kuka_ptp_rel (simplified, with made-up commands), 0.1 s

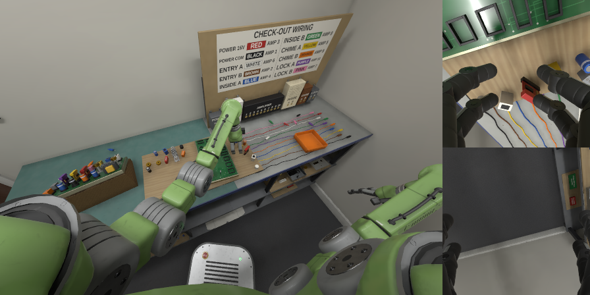R joints 56 -15 85 45 66 -154 -2, 319 -543 126, 0 0 -100, 98 20 0, 126, tips 18 -74 147, 18 74 147, -18 74 147, -18 -74 147. L joints -20 33 26 52 60 -135 -103, 605 -37 97, 1 -18 -98, 100 6 0, 41, tips 18 29 147, 18 -28 147, -18 -28 146, -18 28 147. Torso joints 741. Base. Camera 109 4 721, 61 6 -79, 9 -100 0

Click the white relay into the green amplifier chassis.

L: PTP_REL {A1 -1.79, A2 2.39, A3 -2.33, A4 -1.53, A5 -0.76, A6 2.77, A7 -3.55}
L: GRIP(41.1)
